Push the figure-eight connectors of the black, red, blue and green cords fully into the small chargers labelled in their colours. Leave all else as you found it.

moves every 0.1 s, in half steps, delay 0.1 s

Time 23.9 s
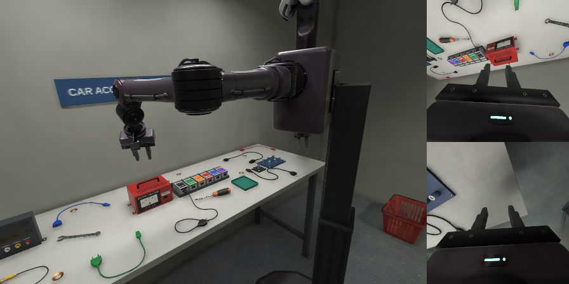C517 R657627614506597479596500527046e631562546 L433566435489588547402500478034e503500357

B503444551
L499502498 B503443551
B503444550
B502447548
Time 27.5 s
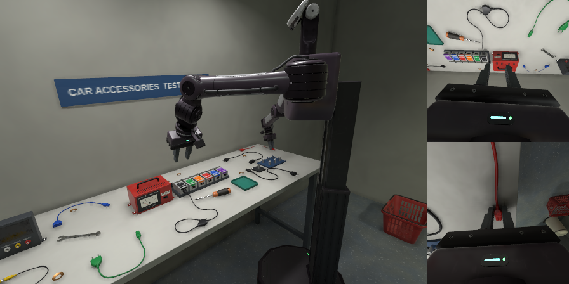C517 R620648669516596475584500554018e612554605 L467566429475588541414500448034e555500377

hold
R504486499
R503464500500498500500
R497438500500492500500
R491422494497482500500
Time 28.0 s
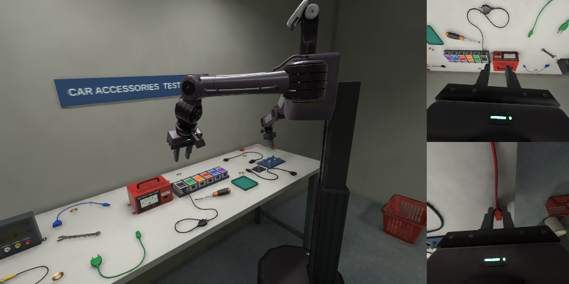C517 R620641670517596476582500557018e613558600 L467566430475588541414500448034e555500377

R478418494496462498500
R465424493495446496500
R460432492495440496500
R459434495495438496500
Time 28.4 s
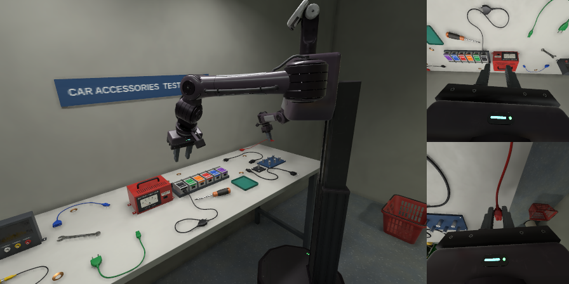C517 R613624669527595482557500582018e620562595 L467566430475588541414500448034e555500377

R460434496496436495500
R462434498496436495500
R460436496498438497500e521502492
R460436496499438496500e517502493
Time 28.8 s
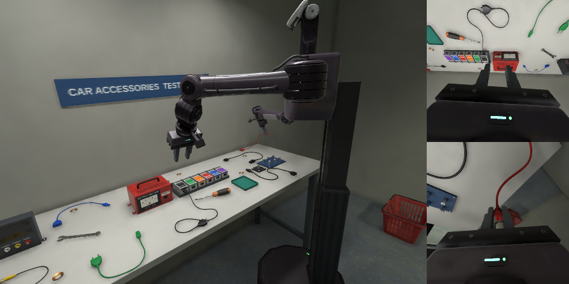C517 R604610668536593496512500599018e627563593 L467566430475588541414500448034e555500377

R460436496499438496500
R460434499499438496500
R460434499501438494500
R462436498503440493500
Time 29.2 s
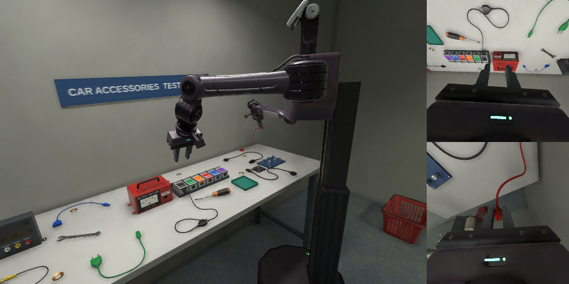C517 R594595668537592514464500593018e630563592 L467566430475588541414500448034e555500377

R464434498504440492500
R466434497507438490500
R466434497510440490500
R468432496511440492500
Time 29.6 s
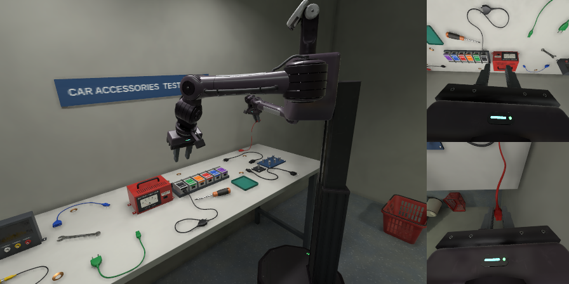C517 R586581667532587536426500567018e634562592 L467566430475588541414500448034e555500377

R469432495513440491500
R471434494516442491500
R473432493518442494500
R471430491519442496500
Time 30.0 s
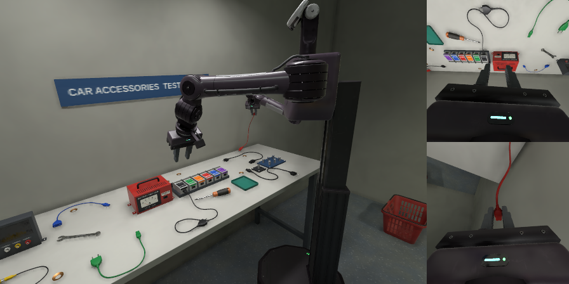C517 R579566666516580557404500527018e637563589 L467566430475588541414500448034e555500377

R469432488522442496500
R463434482523442501500
R451436473522442504500
R440438462522444504500
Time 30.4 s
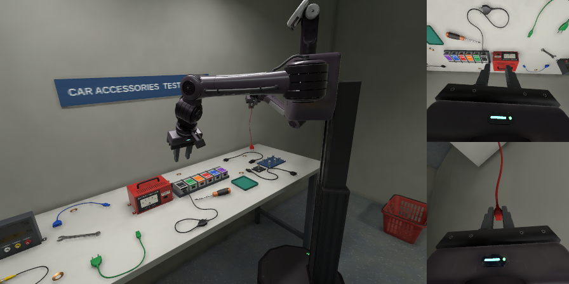C517 R570551662487569571402500482018e631570577 L467566430475588541414500448034e555500377

R429444450521448505500
R421454441516452506500
R416468435512462506500
R417480432507470507500
